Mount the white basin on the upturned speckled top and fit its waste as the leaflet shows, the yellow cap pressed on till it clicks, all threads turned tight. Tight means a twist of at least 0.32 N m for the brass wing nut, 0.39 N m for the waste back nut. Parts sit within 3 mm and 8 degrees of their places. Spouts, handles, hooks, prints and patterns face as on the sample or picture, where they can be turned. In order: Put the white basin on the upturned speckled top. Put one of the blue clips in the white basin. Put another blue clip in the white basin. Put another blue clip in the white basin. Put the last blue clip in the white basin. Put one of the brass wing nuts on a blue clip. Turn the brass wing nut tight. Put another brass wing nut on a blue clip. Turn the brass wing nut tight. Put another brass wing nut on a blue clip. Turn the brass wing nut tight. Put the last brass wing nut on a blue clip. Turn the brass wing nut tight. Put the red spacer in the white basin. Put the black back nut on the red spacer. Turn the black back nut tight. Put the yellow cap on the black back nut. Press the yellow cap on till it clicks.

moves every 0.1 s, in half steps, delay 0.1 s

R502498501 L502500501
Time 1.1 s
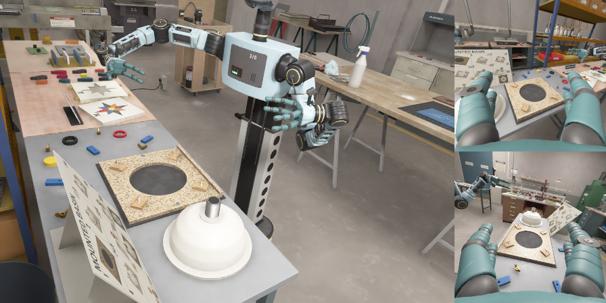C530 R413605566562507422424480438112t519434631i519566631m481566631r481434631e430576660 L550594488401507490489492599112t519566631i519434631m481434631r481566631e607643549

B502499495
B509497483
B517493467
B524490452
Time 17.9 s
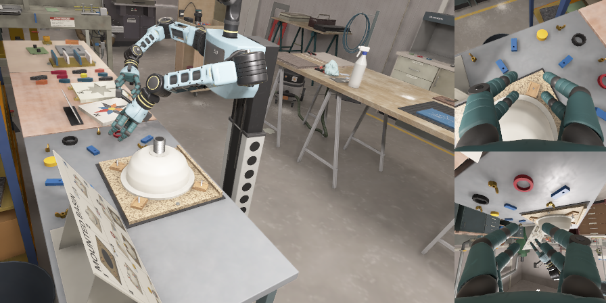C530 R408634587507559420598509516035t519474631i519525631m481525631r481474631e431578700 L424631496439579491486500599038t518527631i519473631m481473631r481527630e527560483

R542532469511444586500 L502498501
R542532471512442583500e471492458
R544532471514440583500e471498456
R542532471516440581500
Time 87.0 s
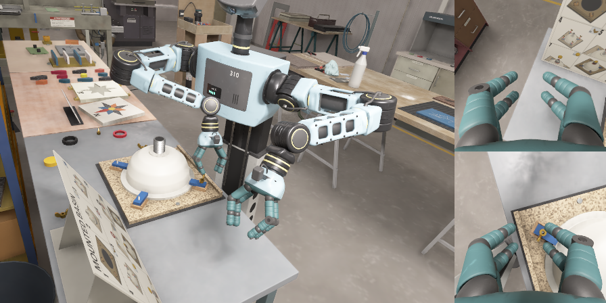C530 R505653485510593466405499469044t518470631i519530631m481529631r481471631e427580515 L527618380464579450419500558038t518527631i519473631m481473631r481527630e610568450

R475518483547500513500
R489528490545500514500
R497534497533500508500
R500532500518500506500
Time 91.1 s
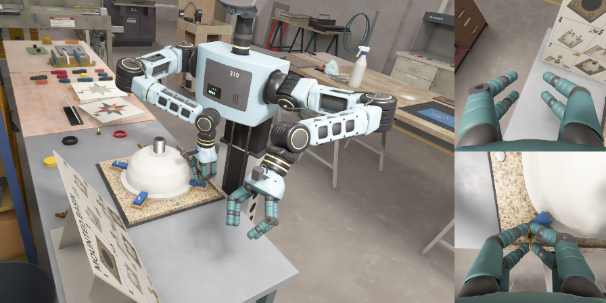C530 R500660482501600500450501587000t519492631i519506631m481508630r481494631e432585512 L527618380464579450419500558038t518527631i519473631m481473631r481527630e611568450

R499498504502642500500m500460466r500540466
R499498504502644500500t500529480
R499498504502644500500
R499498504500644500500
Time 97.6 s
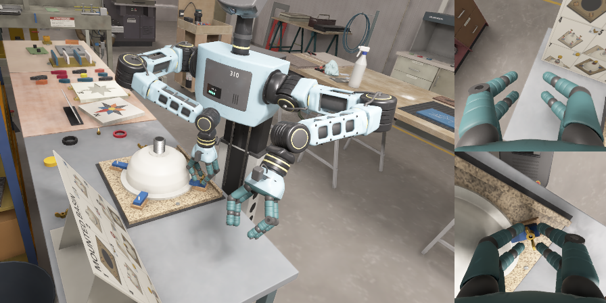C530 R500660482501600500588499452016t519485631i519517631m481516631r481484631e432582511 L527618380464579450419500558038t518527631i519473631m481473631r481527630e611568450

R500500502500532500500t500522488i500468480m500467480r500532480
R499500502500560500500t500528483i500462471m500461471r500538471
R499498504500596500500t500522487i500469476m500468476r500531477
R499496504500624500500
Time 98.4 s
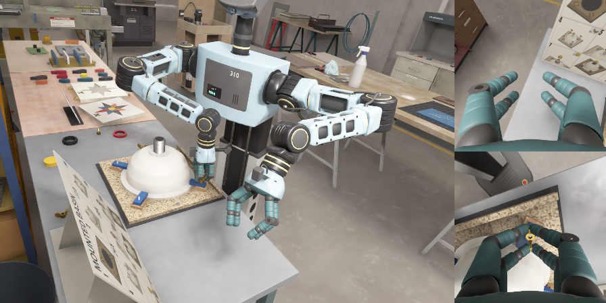C530 R500660482500600500518500402000t519492627i519506627m481508628r481494627e432584511 L527618380464579450419500558038t518527631i519473631m481473631r481527630e611568450

R499496504500648498500
R499496504501648498500
R499496504502648500500
R499496504502648500500
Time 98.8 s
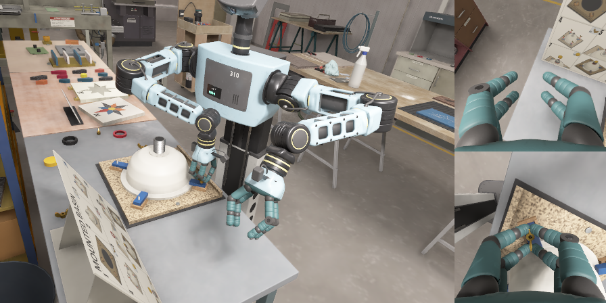C530 R500660482501600500439500421000t519493627i519506627m481508628r481494627e432587512 L527618380464579450419500558038t518527631i519473631m481473631r481527630e611568450

R499496504500648500500
R499496504500648500500
R499496504500648500500i500469475m500469477r500531475
R499496504502648500500
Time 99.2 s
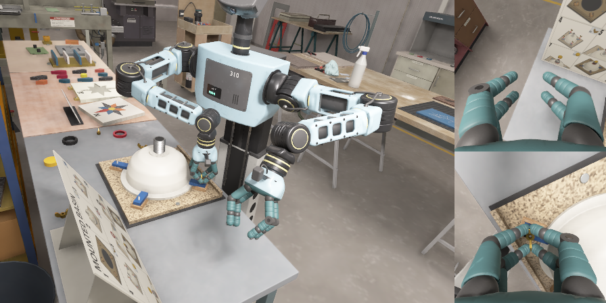C530 R500660482501600500400501493000t519492627i519506627m481508628r481494627e431590513 L527618380464579450419500558038t518527631i519473631m481473631r481527630e611568450

R499496504500648500500
R499496504500648500500
R499496504500648500500
R499496504502648500500
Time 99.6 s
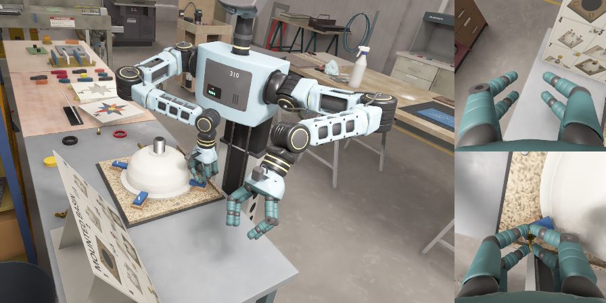C530 R500660482501600500428501569000t518492627i519506627m481508628r481494627e431594514 L527618380464579450419500558038t518527631i519473631m481473631r481527630e611568450

R499496504501648498500
R499496504500648500500
R499496504500648500500
R499496504502648500500
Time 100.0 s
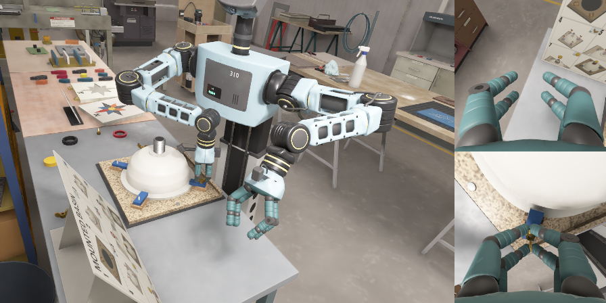C530 R500660482501600500503500600000t518492627i519506627m481508628r481494627e431598515 L527618380464579450419500558038t518527631i519473631m481473631r481527630e611568450

R499496504501648498500t500519489m500469479
R499496504500648498500
R499496504500648500500
R499496504502648500500
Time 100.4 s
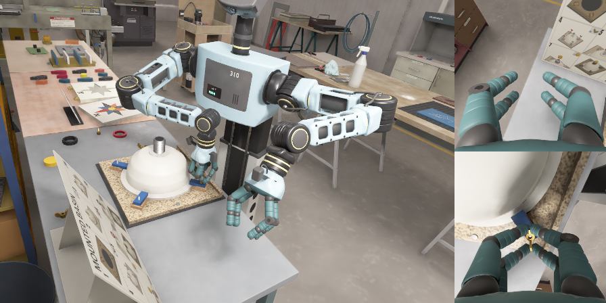C530 R500660482501600500576499565000t518492627i519506627m481508628r481494627e431603517 L527618380464579450419500558038t518527631i519473631m481473631r481527630e611568450

R499496502502648500500
R499496502500622500500
R499496502500578500500i500468474m500469477r500531474
hold
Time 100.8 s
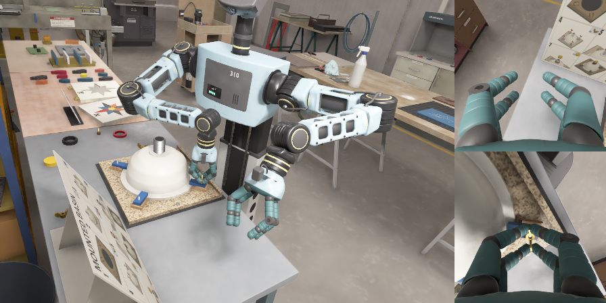C530 R500660482501600500599499490000t518492627i519506627m481508628r481494627e432609518 L527618380464579450419500558038t518527631i519473631m481473631r481527630e611568450

hold
hold
hold
R499496502500498500500t500514493i500474482m500475485r500525482
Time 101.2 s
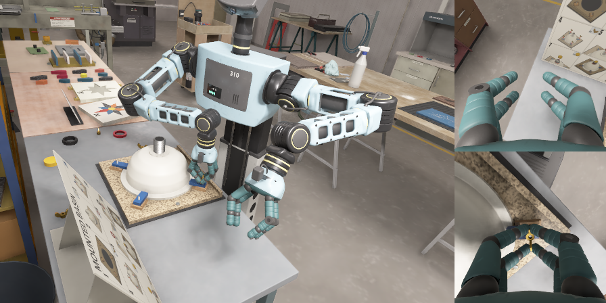C530 R500660482501600500596499474000t518492627i519506627m481508628r481494627e433610519 L527618380464579450419500558038t518527631i519473631m481473631r481527630e610568450

R499496502500492500500t500505498i500490495m500491496r500509495
R499496502500478500500t500499500i500501500m500501500r500499500
R499496502500458500500t500497500i500503500m500503500r500497500
R499496504498424500500t500495500i500504500m500505500r500496500
R499498504498394500500t500486502i500514502m500514501r500486502
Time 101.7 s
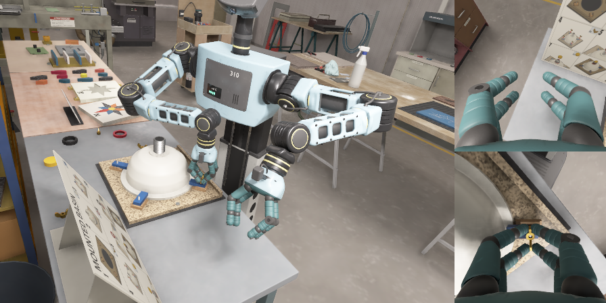C530 R500660482501600500599499483002t518491628i519509628m481510629r481492627e433609519 L527618381464579450419500558038t518527631i519473631m481473631r481527630e610568450

R501498504498374500500i500517502m500514502r500482503
R500498502500366500500t500490502i500518502r500485503
R500500502500362500500t500495501i500509501r500492502
R499500502498362500500t500497501i500502501m500503501r500498501
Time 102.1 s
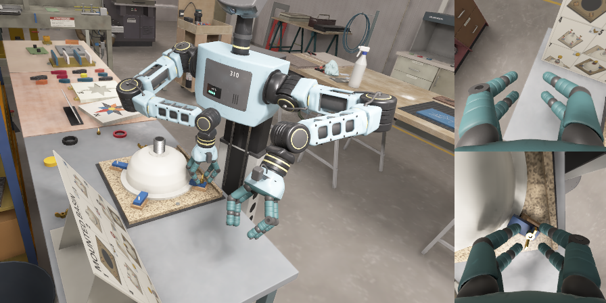C530 R500660482501600500589500546031t518478630i519524630m481522630r481477630e432604517 L527618380464579450419500558038t518527631i519473631m481473631r481527630e610568450

R499500504498360500500
R499498502498360500500
R499498502498360500500
R500498502500362500500
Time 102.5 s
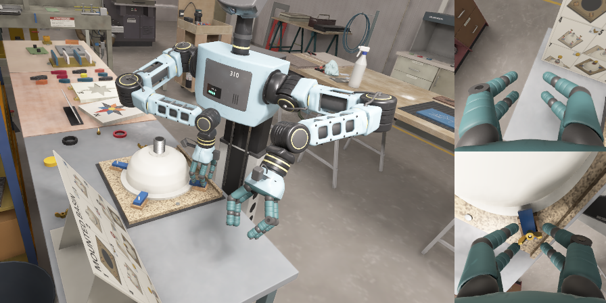C530 R500660482501600500530500595036t518475631i519526631m481525631r481475631e431599515 L527618380464579450419500558038t518527631i519473631m481473631r481527630e610568450

R499498502498362500500
R499498504498362500500
R499498502498362500500
R499500502498362500500
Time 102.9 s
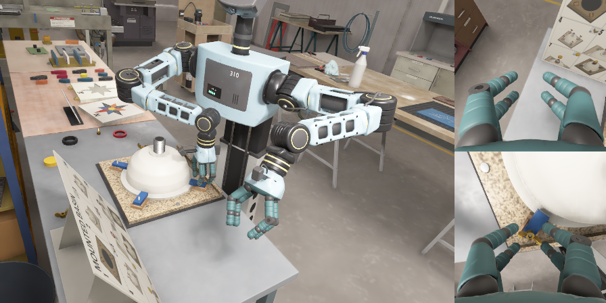C530 R500660482501600500454501589036t518475631i519526631m481525631r481475631e431595514 L527618380464579450419500558038t518527631i519473631m481473631r481527630e611568450

R500500502500362500500
R500500502498360500500
R501498504498360500500
R499498504498360500500
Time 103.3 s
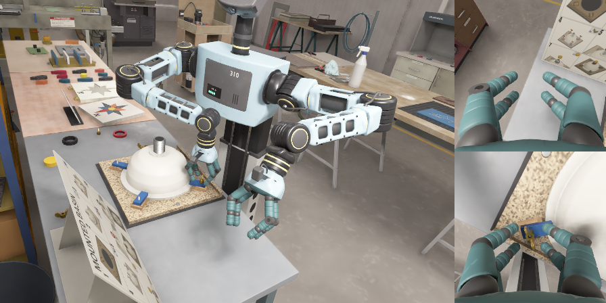C530 R500660482501600500405501530035t518475631i519526631m481525631r481475631e431591513 L527618380464579450419500558038t518527631i519473631m481473631r481527630e611568450

R499498502500362500500
R499500502500362500500
R499498502500362500500
R500498502498360500500
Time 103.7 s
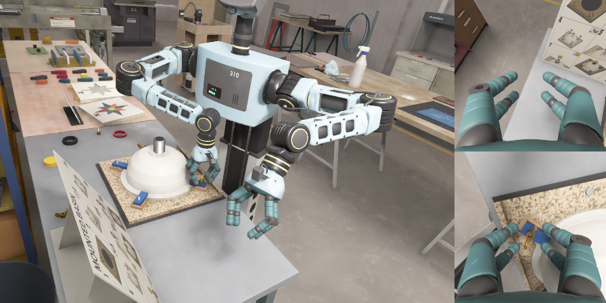C530 R500660482501600500411500454035t518475631i519526631m481525631r481475631e431588512 L527618381464579450419500558038t518527631i519473631m481473631r481527630e611568450

R499498502498360500500
R499500504498360500500
R499500504500362500500
R500500502500362500500
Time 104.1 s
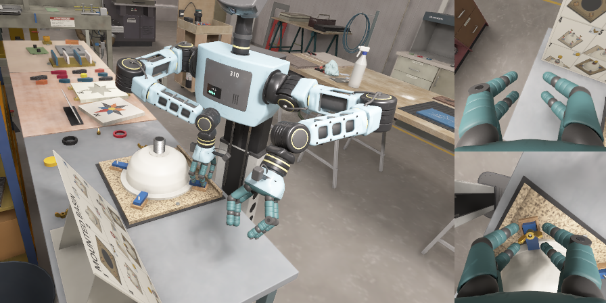C530 R500660482501600500471500404035t518475631i519526631m481525631r481475631e432585512 L527618380464579450419500558038t518527631i519473631m481473631r481527630e611568450

R500498502498362500500
R500498502498362500500
R499498504498360500500
R499500502500368500500
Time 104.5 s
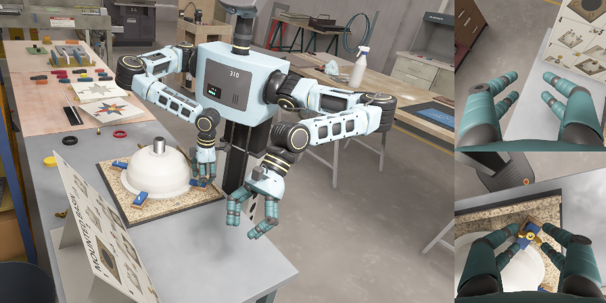C530 R500660482501600499547499412035t518475631i519526631m481525631r481475631e432583511 L527618380464579450419500558038t518527631i519473631m481473631r481527630e611568450

R499500502500404500500
hold
hold
hold
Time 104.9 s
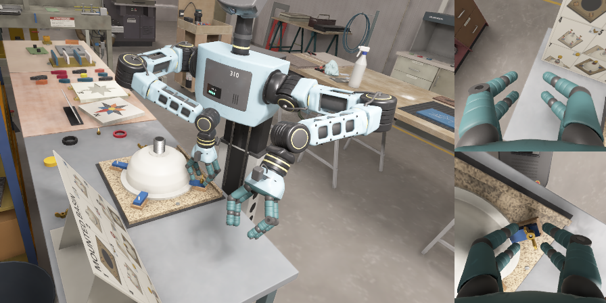C530 R500660482501600500588499453035t518475631i519526631m481525631r481475631e432582511 L527618380464579450419500558038t518527631i519473631m481473631r481527630e611568450

hold
hold
Rt500511500i500489500m500488500r500511500
R500500502500502500500
R500500502500506500500t500512500i500488500m500488500r500512500
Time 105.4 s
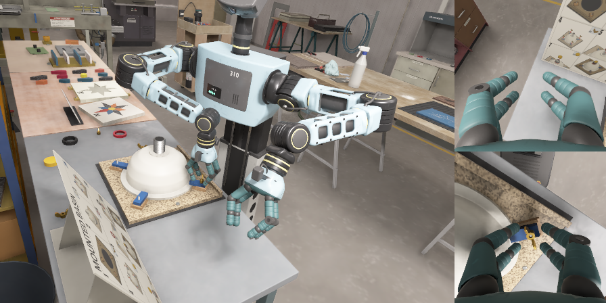C530 R500660482501600500589499455027t518479631i519522631m481521631r481479631e433582511 L527618380464579450419500558038t518527631i519473631m481473631r481527630e611568450

R500500502500510500500t500505500i500495500m500494500r500505500
R500500502500524500500t500499500i500495500m500501499r500505500
R500500502500542500500t500505498i500493498m500491497r500507498
R501498504500576500500t500517492i500476488m500474487r500524488
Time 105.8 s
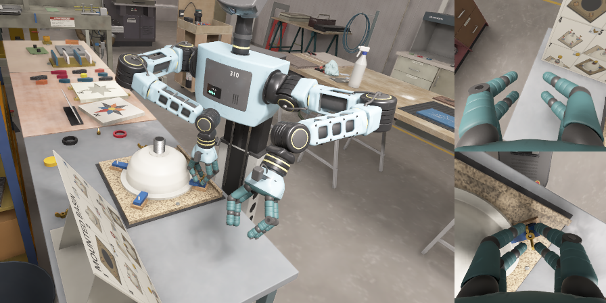C530 R500660482501600500585499448013t518485631i519513631m481515631r481487631e433582511 L527618380464579450419500558038t518527631i519473631m481473631r481527630e611568450

R499498504500606500500t500528484i500464474m500460473r500536474
R499498502500626500500t500526484i500466473m500463471r500535472
R499496502500634500500t500521487i500470478m500467476r500531476
R499496504500636500500t500520489i500472480m500469478r500530478
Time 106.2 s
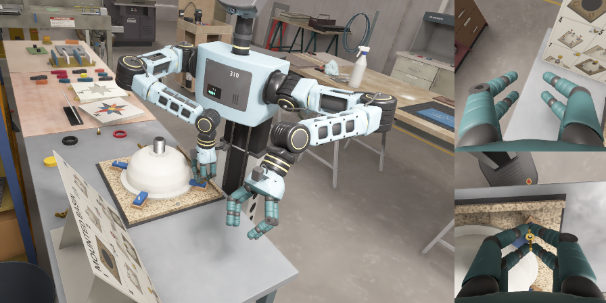C530 R500660482501600500543500410000t518492628i519506628m481507629r481494628e433583511 L527618380464579450419500558038t518527631i519473631m481473631r481527630e611568450

R499496504500638498500t500519489i500473480r500529478
R499496504500638498500i500473481m500470479r500529479
R499496504502638500500t500518490i500474482m500471480r500528480
R501496504502638500500
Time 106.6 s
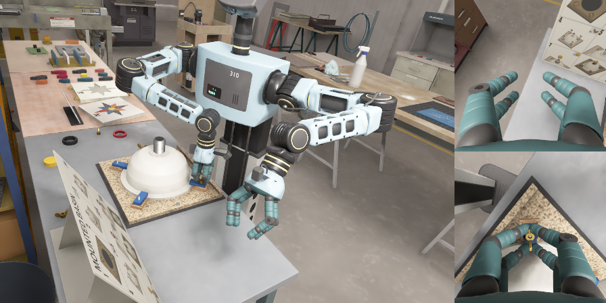C530 R500660482501600499467500406000t518492628i519506628m481507629r481494628e432586512 L527618380464579450419500558038t518527631i519473631m481473631r481527630e611568450

R500496502502640500500
R499496504500640500500
R501496504500638500500
R501496504500638500500t500517491m500472481
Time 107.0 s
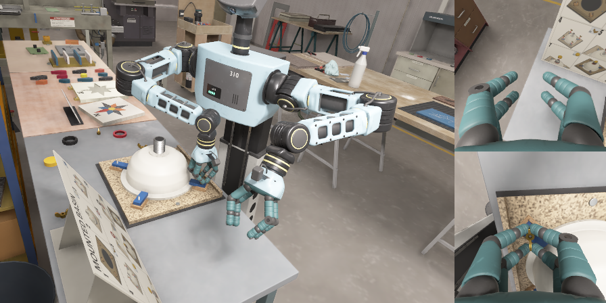C530 R500660482501600500410501457000t518492628i519506628m481507629r481494628e432588512 L526618380464579450419500559038t518527631i519473631m481473631r481527630e611568450

R500496502500638498500
R500496502500638500500
R500496502500638500500
R500496502500640500500
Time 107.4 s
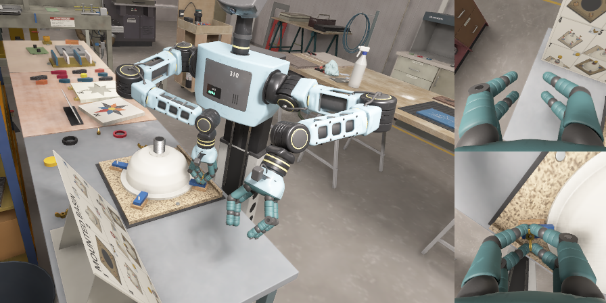C530 R500660482501600500406501533000t518492629i519506628m481508629r481494628e431591513 L526618381464579450419500558038t518527631i519473631m481473631r481527630e611568450

R500496502500640500500
R500496502502638500500
R500496502502638500500
R500496502502638500500
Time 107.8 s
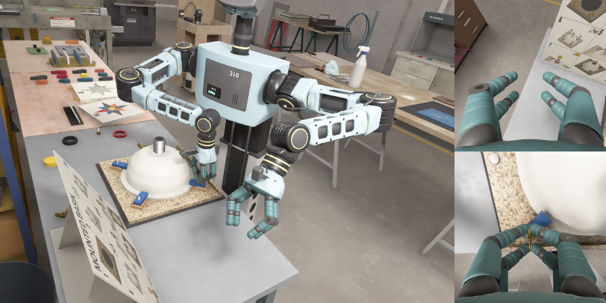C530 R500660482501600500457500590000t518492629i519506628m481508629r481494628e431595514 L527618381464579450419500558038t518527631i519473631m481473631r481527630e611568450

R500496502500638500500
R500496502500640500500
R500496502500640500500
R499496502500638500500
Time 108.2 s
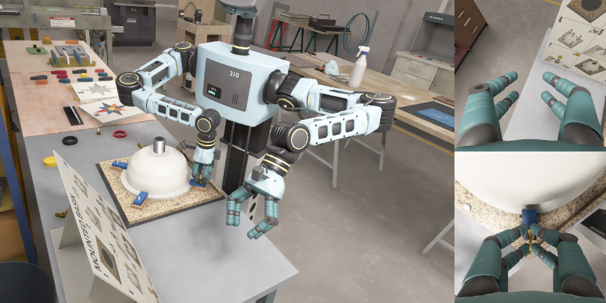C530 R500660482500600500533500594000t518492629i519506628m481508629r481494628e431599515 L527618381464579450419500558038t518527631i519473631m481473631r481527630e611568450

R499496502500638498500
R499496502500638498500
R499494502501638498500t500516492i500475483m500473482r500527480
R499496502502638500500
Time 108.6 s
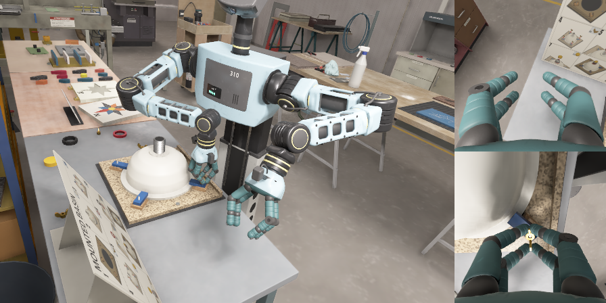C530 R500660482501600499590500544000t518492629i519506628m481508629r481494628e432604517 L527618380464579450419500558038t518527631i519473631m481473631r481527630e611568450

R499496502502632500500
R499496502500596500500
hold
hold
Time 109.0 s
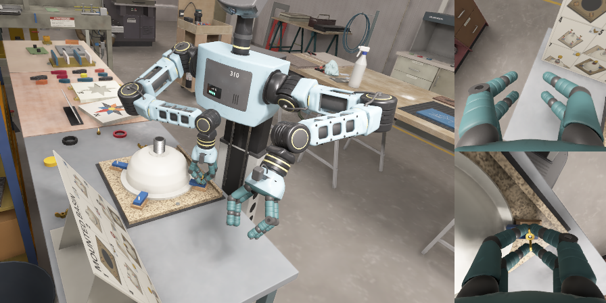C530 R500660482501600500598499479000t518492629i519506628m481508629r481494628e433609518 L527618380464579450419500558038t518527631i519473631m481473631r481527630e611568450

hold
Rt500515492i500476483m500474483r500526481
hold
Rt500508497i500487493m500486493r500514492
R499494502500496500500t500501500i500500501m500499500r500501500
R499494502500486500500t500498500i500502500m500502500r500498500
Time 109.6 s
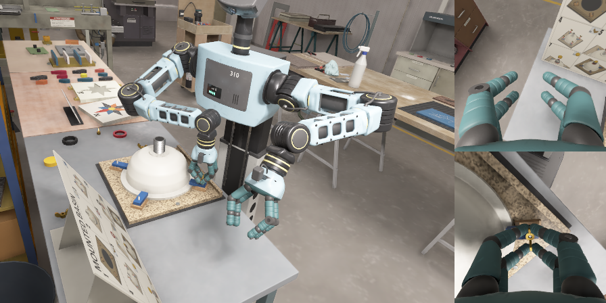C530 R500660482501600500597499474000t518491629i519506628m481508629r481493628e433609519 L527618380464579450419500558038t518527631i519473631m481473631r481527630e610568450

R500496502500470500500t500496500i500504500m500504500r500496500
R501498504498442500500t500488500i500511500m500512500r500488500
R501500504498408500500t500486501i500517501m500515501r500482501
R501500504498382500500t500488501i500516501
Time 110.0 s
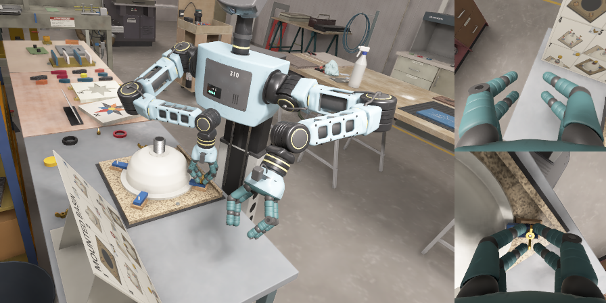C530 R500660482501600500600499494014t518484629i519514629m481515630r481486629e433608518 L526618380464579450419500558038t518527631i519473631m481473631r481527630e610568450

R499498502498368500500t500494501i500509501r500491501
R499498502498364500500t500497501i500503501r500497501
R499498502500362500500
R499500502500362500500i500500501
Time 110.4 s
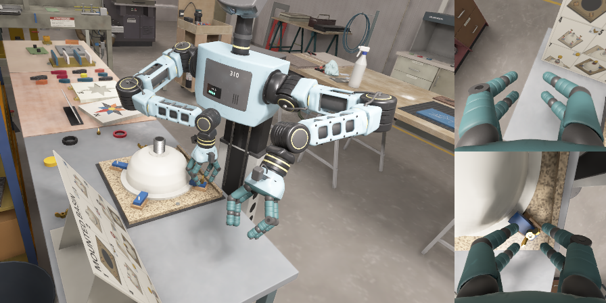C530 R500660482501600499578500563035t518475631i519525630m481525631r481474631e431603517 L527618380464579450419500558038t518527631i519473631m481473631r481527630e610568450

R499498502498362500500
R499498504498362500500
R501498504498362500500
R500498502498360500500
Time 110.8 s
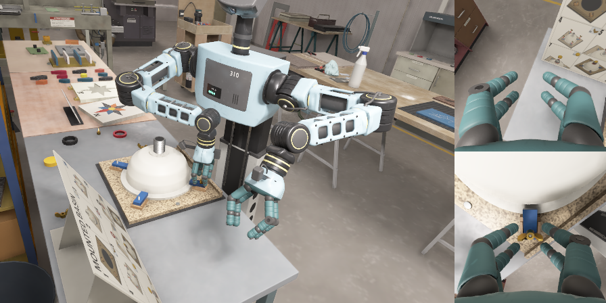C530 R500660482501600500511500599035t518474631i519526631m481525631r481474631e431599515 L527618380464579450419500558038t518527631i519473631m481473631r481527630e611568450

R499500502498360500500
R499500502498362500500m500501500
R499500504498362500500
R501498504498362500500
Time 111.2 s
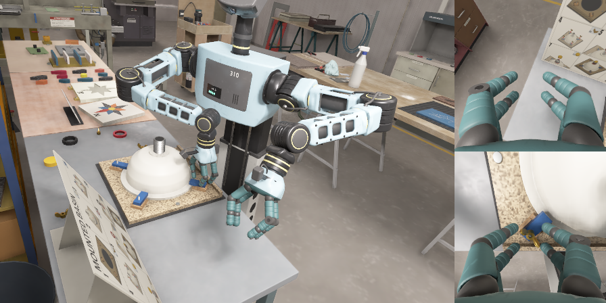C530 R500660482501600499437501578035t518474631i519526631m481525631r481474631e431594514 L527618380464579450419500558038t518527631i519473631m481473631r481527630e611568450

R500498502498360500500
R499498502498360500500
R499498502500362500500
R499498502500362500500
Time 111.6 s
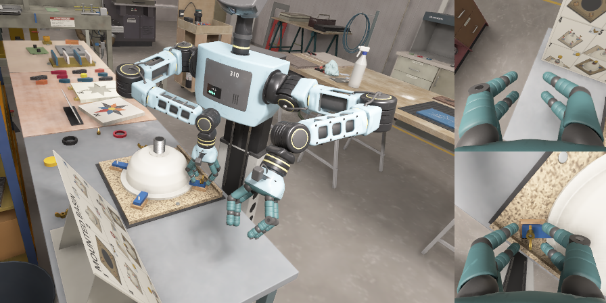C530 R500660482501600499401501510035t518474631i519525631m481526631r481474631e431591513 L527618380464579450419500558038t518527631i519473631m481473631r481527630e611568450

R499500502498362500500
R499500502498360500500
R500500502498360500500
R501498504498362500500
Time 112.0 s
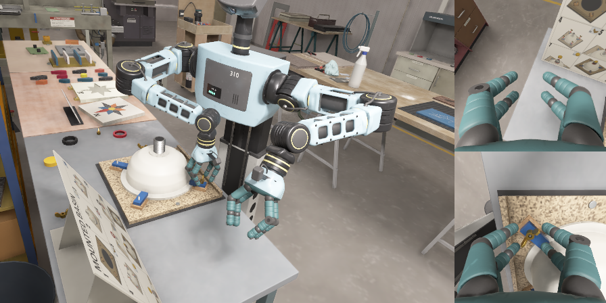C530 R500660482501600500422500437035t518474631i519525631m481526631r481474631e432588512 L527618380464579450419500558038t518527631i519473631m481473631r481527630e611568450

R499498502498362500500
R499498504500362500500
R499500502500362500500
R499500502498360500500
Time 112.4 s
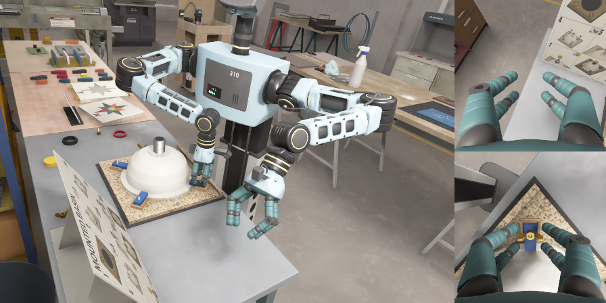C530 R500660482501600500490500401035t518474631i519525631m481526631r481474631e432585511 L527618380464579450419500558038t518527631i519473631m481473631r481527630e611568450

R500500502498360500500
R501498504498360500500
R500498502498362500500
R499498502500386500500
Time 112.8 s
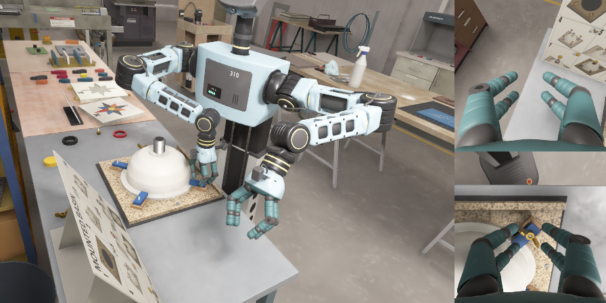C530 R500660482501600499563499423035t518474631i519525631m481526631r481474631e432583511 L527618380464579450419500558038t518527631i519473631m481473631r481527630e611568450

R499500502500426500500
hold
hold
hold
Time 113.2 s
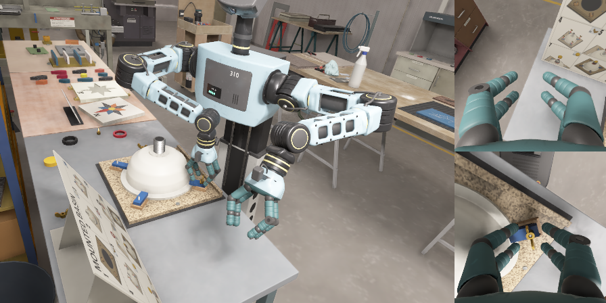C530 R500660482501600500589499455035t518474631i519525631m481526631r481474631e433582511 L527618380464579450419500558038t518527631i519473631m481473631r481527630e611568450

hold
R501500504500502500500t500505500i500494500m500495500r500506500
R501500504500504500500t500512500i500488500m500489500r500512500
R500500502500506500500i500488500m500489500
R499500502500510500500t500510500i500489500m500489500r500511500
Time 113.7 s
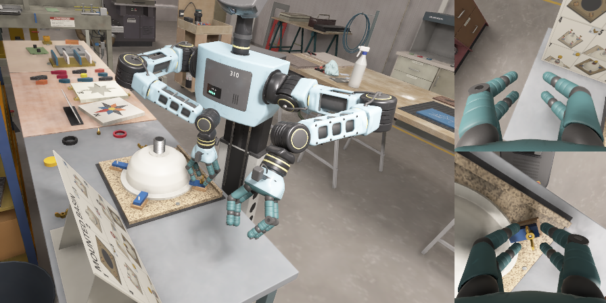C530 R500660482501600500589499455026t518479631i519521631m481522631r481479631e433582511 L527618380464579450419500558038t518527631i519473631m481473631r481527630e611568450

R499500502500524500500t500505500i500494500m500496500r500505500
R500500502500544500500t500499500m500496500r500504500
R500500502500576500500t500505498i500491496m500492497r500508497
R500498502500606500500t500516492i500476487m500476488r500523488
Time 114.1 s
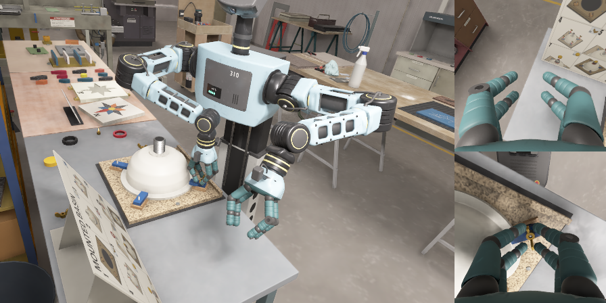C530 R500660482501600500583499444009t518487631i519511631m481514631r481488631e433582511 L527618381464579450419500558038t518527631i519473631m481473631r481527630e611568450

R499498504500626500500t500526485i500466475m500466477r500533476
R499498504500634500500t500522487i500472479m500470480r500529479
R499496504500638500500t500519490i500475483m500474484r500525483
R499496504500638500500t500518491
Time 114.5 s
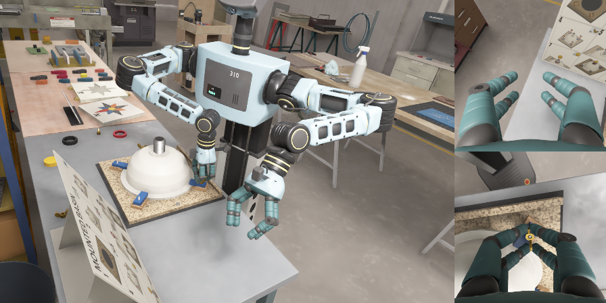C530 R500661482501600500533499406000t518491629i519505628m481508629r481494628e432584511 L527618380464579450419500558038t518527631i519473631m481473631r481527630e611568450

R499496504500640500500
R499496504502640500500t500517491m500475484r500524484
R501496504501640498500
R501496504500640498500i500477484m500476485r500523485
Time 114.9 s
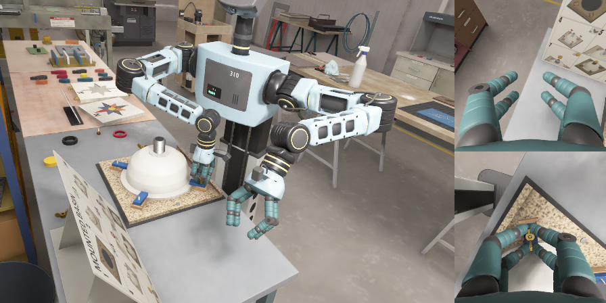C530 R500661482500600500457500410000t518491629i519505628m481508629r481494628e432586512 L527618380464579450419500558038t518527631i519473631m481473631r481527630e611568450

R501496504500638500500
R501496504500638500500t500516492i500477485m500477486r500522486
R501496504502640500500
R501496504500640500500
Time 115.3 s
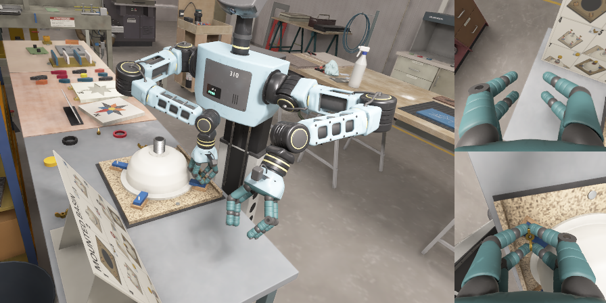C530 R500661482501600500406501467000t518491629i519505628m481508629r481494628e432589512 L526618380464579450419500558038t518527631i519473631m481473631r481527630e611568450

R501496504500640500500
R501496504500638500500
R500496502502640500500
R500496502502640500500
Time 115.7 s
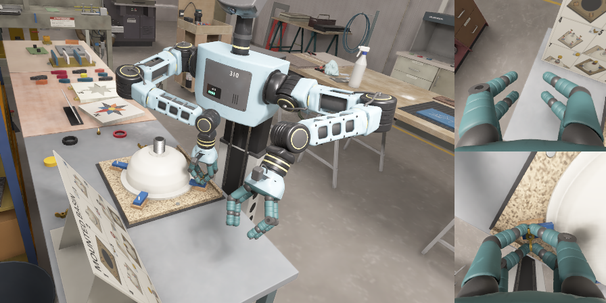C530 R500661482501600500410501544000t518491629i519505628m481508629r481494628e431592513 L526618380464579450419500558038t518527631i519473631m481473631r481527630e611568450

R500496502500640500500
R500496502500638500500
R500496502500638498500
R500496502500640498500
